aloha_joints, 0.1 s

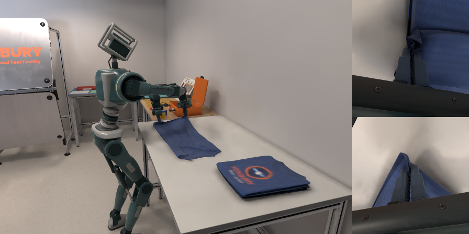R joints 80 -3 -94 45 -103 73 18, 603 20 70, 20 1 -98, 54 -83 10, 4. L joints 81 27 -109 113 -116 74 77, 380 73 25, 15 2 -99, -26 -96 -6, 4. Torso joints 422. Base. Camera -433 -1458 581, 51 81 -28, 84 -54 -1
[1.411, 0.474, -1.898, 1.974, -2.025, 1.290, 1.344, 0.03, 1.399, -0.052, -1.637, 0.794, -1.804, 1.277, 0.306, 0.04, 0.422, 0.000, 0.000, 0.000]

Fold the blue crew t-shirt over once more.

[1.411, 0.474, -1.898, 1.974, -2.024, 1.290, 1.342, 0.00, 1.394, -0.058, -1.650, 0.773, -1.827, 1.245, 0.285, 0.05, 0.422, 0.000, 0.000, 0.000]
